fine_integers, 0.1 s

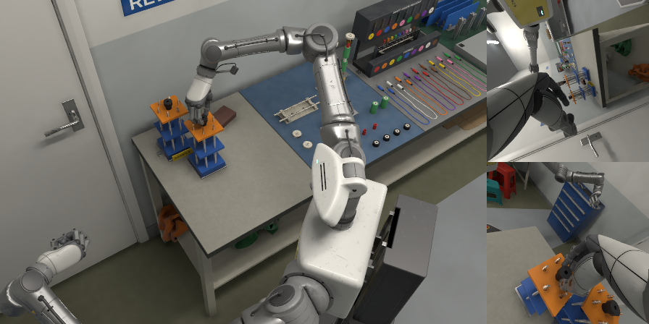R 595 -325 255, -1 -1 -100, 14 99 -1, 24, tips 15 30 134, 26 70 135, 8 70 135, -11 46 60. L 732 239 261, 62 -71 -34, 75 66 -1, 8, tips 17 -33 122, 18 -69 124, 7 -46 80, -11 -43 71. Base. Camera 58 633 1362, 23 -58 -78, -92 -38 1
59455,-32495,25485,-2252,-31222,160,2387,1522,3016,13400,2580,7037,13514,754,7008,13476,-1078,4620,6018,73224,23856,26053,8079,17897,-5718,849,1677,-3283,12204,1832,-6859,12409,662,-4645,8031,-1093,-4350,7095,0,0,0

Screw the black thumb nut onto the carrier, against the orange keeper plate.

59467,-32480,25467,-6494,-30762,-3,864,1123,3972,13100,2516,6445,13346,727,6704,13399,-1075,4565,6042,73222,23875,26047,8071,17904,-5715,844,1683,-3243,12210,1808,-6821,12402,642,-4678,7992,-1090,-4349,7104,-1,1,2
